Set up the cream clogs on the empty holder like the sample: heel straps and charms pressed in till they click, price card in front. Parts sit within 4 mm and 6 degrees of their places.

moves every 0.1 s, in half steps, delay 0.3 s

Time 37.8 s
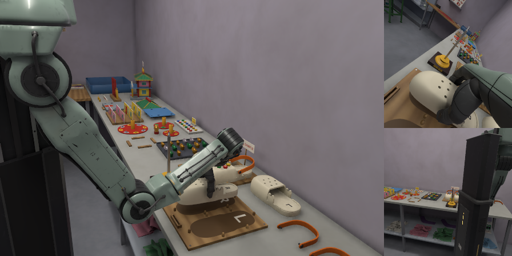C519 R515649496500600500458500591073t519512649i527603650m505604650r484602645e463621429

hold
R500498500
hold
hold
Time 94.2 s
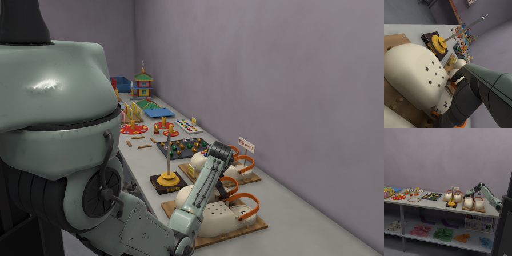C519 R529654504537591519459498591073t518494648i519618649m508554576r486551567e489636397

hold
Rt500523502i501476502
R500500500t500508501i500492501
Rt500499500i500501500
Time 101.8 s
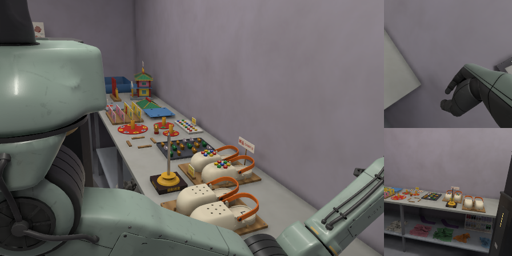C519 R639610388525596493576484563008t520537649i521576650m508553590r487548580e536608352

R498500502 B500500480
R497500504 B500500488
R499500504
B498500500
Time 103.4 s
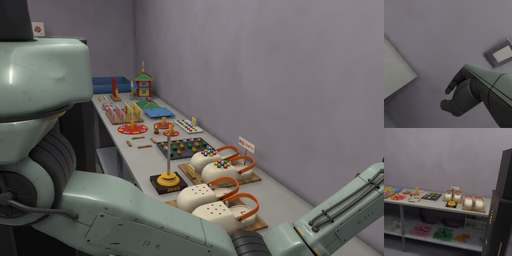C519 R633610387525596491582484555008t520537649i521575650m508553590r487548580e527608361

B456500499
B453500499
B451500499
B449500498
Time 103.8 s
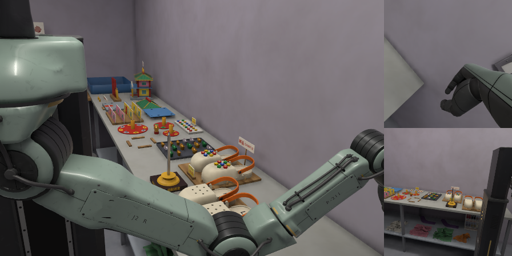C519 R626610403525596491582484555008t520537649i521575650m508553590r487548580e519608377

B447500498
B444500498
B443500499
B441500499
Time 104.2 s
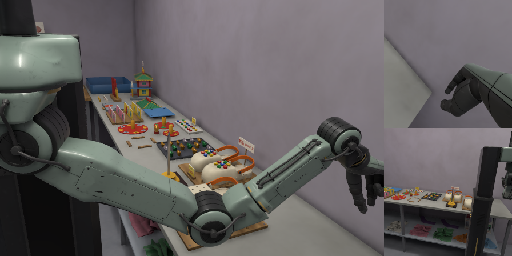C519 R616610423525596490582484555008t520537649i521575650m508553590r487548580e510608398

B439500498
B438500498
B437500498
B436500498
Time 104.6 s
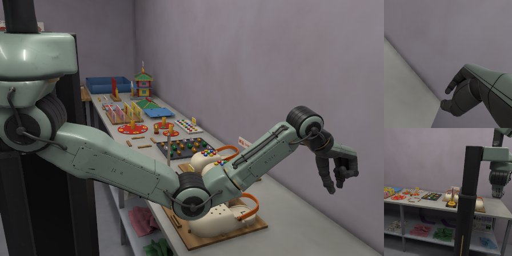C519 R605610446525596490583484554008t520537649i521575650m508553590r487548580e499608421

B436500498
B435500499
B434500499
B433500498
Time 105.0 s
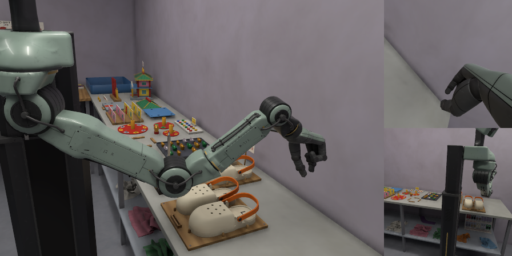C519 R593610471525596490583484554008t520537649i521575650m508553590r487548580e487608447

B434500498
B434500498
B434500498
B435500498
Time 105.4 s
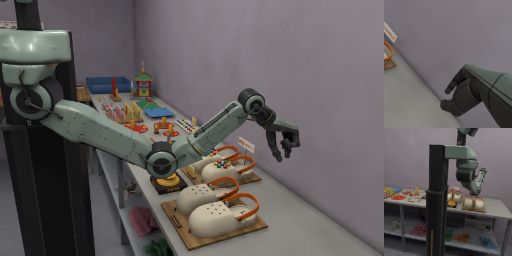C519 R581610498524596490583484554008t520537649i521575650m508553590r487548580e475608474

B436500498
B436500498
B437500498
B438500499
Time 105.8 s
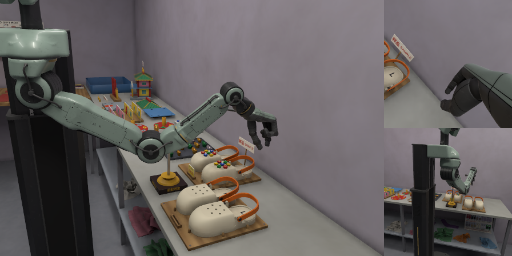C519 R570610523524596490583484553008t520537649i521575650m508553590r487548580e463608500

B440500499
B441500499
B443500498
B445500498
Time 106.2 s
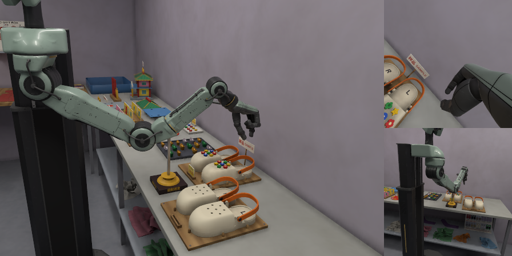C519 R559610548524596490584484553008t520537649i521575650m508553590r487548580e452608525

B447500498
B449500499
B452500499
B455500499
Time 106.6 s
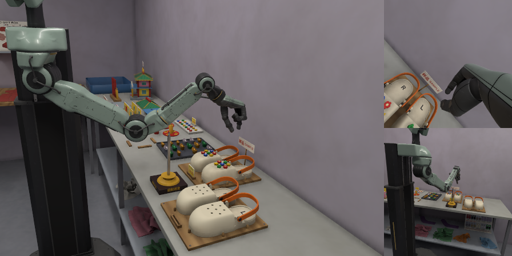C519 R549610570524596490584484552008t520537649i521575650m508553590r487548580e442608548

B457500499
B459500499
B462500499
B466500499
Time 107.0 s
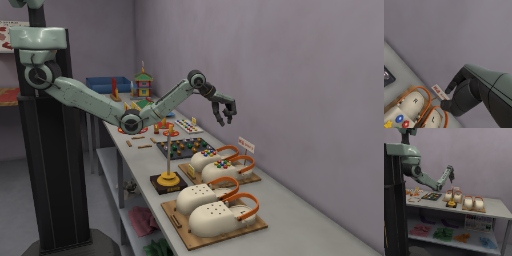C519 R541610589524596490584484552008t520537649i521575650m508553590r487548580e434608567

B469500499
B472500499
B475500499
B478500500
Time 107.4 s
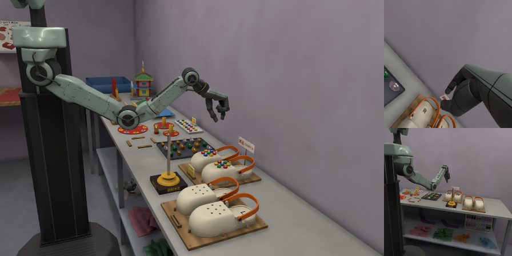C519 R535610603524596489584484552008t520537649i521575650m508553590r487548580e428608581

B481500500
B485500500
B489500500
B492500500
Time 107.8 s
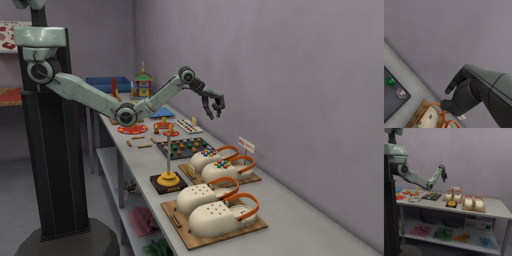C519 R531610612524596489584484552008t520537649i521575650m508553590r487548580e424608590

B495500500
hold
hold
B499500501
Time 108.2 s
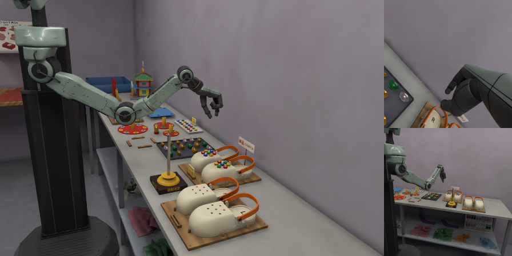C519 R529610615524596489584484551008t520537649i521575650m508553590r487548580e422608594

B498500501
B496500500
B495500500
B495500500
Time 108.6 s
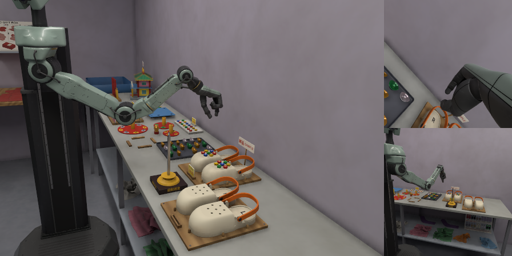C519 R529610615524596490584484552008t520537649i521575650m508553590r487548580e422608594

B495500500
B494500499
B492500499
B492500500
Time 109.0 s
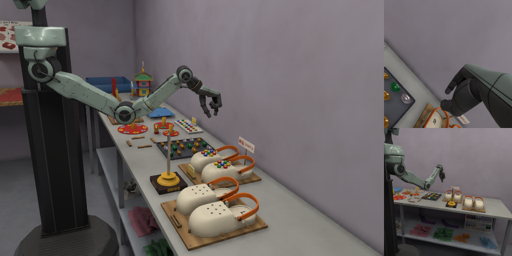C519 R528610617524596490584484552008t520537649i521575650m508553590r487548580e421608596

B491500500
B491500500
B491500500
B490500500
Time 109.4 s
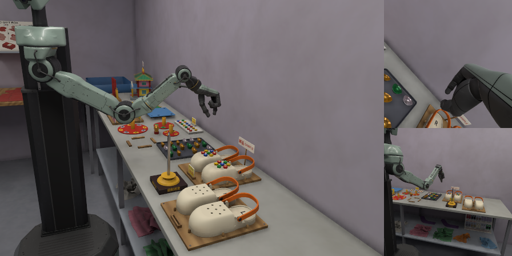C519 R527610621524596490584484552008t520537649i521575650m508553590r487548580e420608599

B490500499
B490500499
B490500500
B489500500
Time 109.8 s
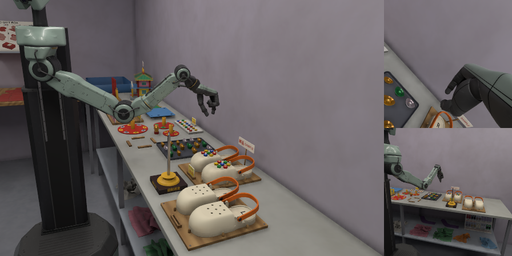C519 R525610624524596489584484551008t520537649i521575650m508553590r487548580e418608603

B489500500
B490500500
B490500500
B490500499
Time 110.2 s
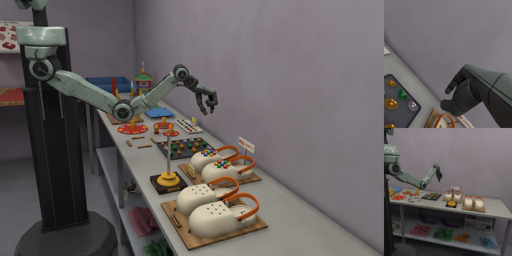C519 R524610629524596489584484551008t520537649i521575650m508553590r487548580e416608608

B490500499
B491500500
B492500500
B492500500
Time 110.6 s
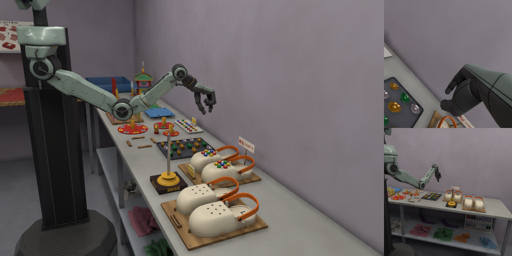C519 R522610632524596489584484551008t520537649i521575650m508553590r487548580e415608612

B492500500
B493500500
B494500500
B495500500
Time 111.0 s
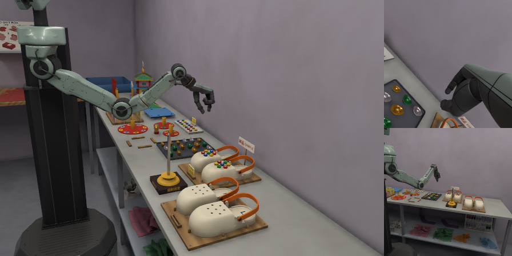C519 R521610636524596489584484551008t520537649i521575650m508553590r487548580e413608615

B496500500
B497500500
B497500500
hold
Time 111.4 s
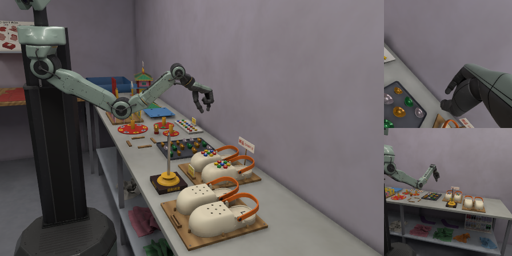C519 R520610638524596489584484551008t520537649i521575650m508553590r487548580e412608617

hold
hold
hold
hold
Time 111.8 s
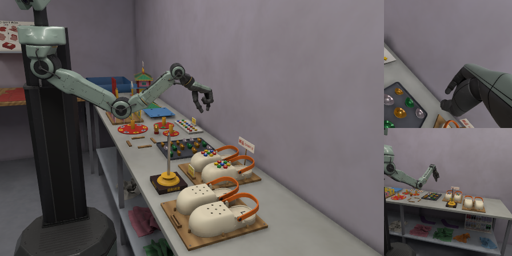C519 R519610639524596489584484551008t520537649i521575650m508553590r487548580e412608618

hold
hold
hold
hold
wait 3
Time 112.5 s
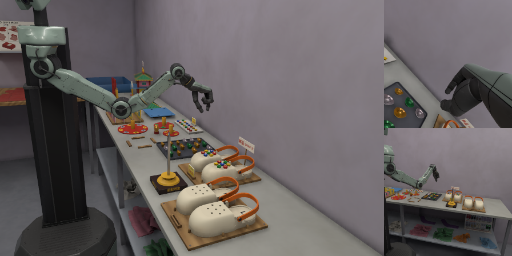C519 R519610639524596489584484551008t520537649i521575650m508553590r487548580e412608618

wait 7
R500504500
R500518500e500518500
R500534500e500536500
R500546500e500546500
R500552500e496548499
R498548500e496544499
R498538500e500538500
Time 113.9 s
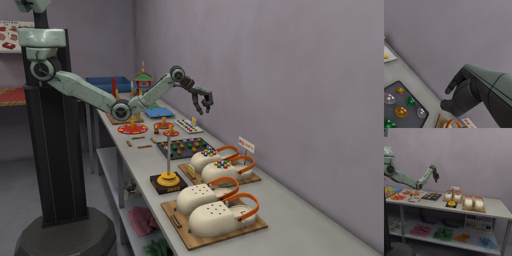C519 R519616639524596489584484551008t520537649i521576650m508553590r487548580e412614618

R500536500e500538500
R500538500e500538500
R500536500e500538500
R498536500e502538500
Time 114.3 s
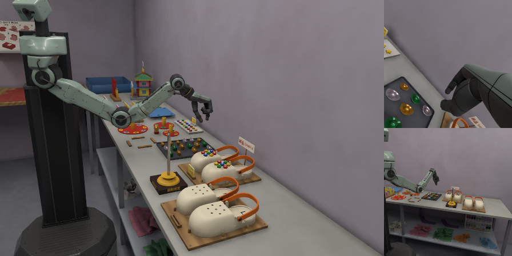C519 R519626639524596489584484551008t520537649i521576650m508553590r487548580e412624618

R498528500e504534501
R500512500e504518501
hold
hold
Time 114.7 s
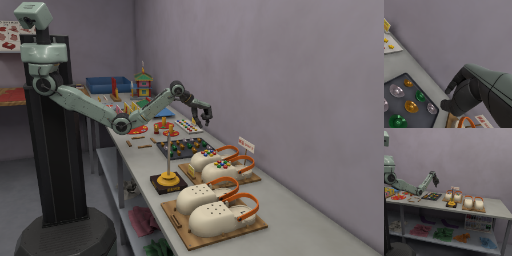C519 R519635639524596489584485551008t520537649i521575650m508553590r487548580e412632618

hold
hold
R495504536502500500500
R491508574506502499500
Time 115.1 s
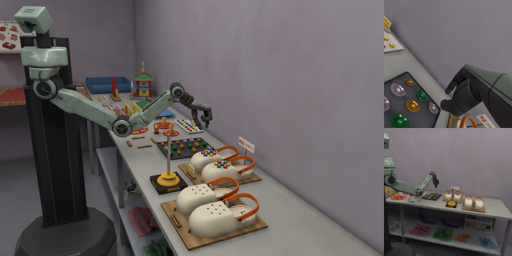C519 R519635639524596489584484551008t520537649i521576650m508553590r487548580e412633618

R488508596506502499500
R485510599506502499500
R485510601506502499500
R487510601508502500500
